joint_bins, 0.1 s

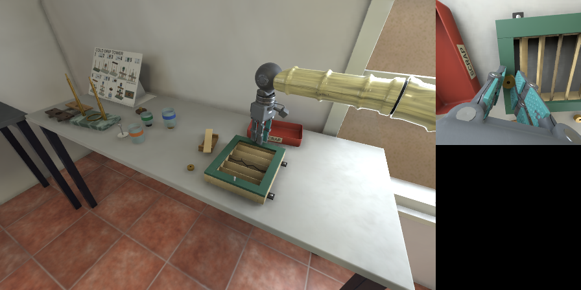R joints 107 26 79 90 105 87 -170, 792 -13 73, 1 0 -100, -79 61 0, 21. Torso joints 454. Base. Camera 136 17 498, 79 16 -59, 20 -98 0

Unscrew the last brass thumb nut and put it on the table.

129 128 129 127 129 129 127 28 128 128 128 128
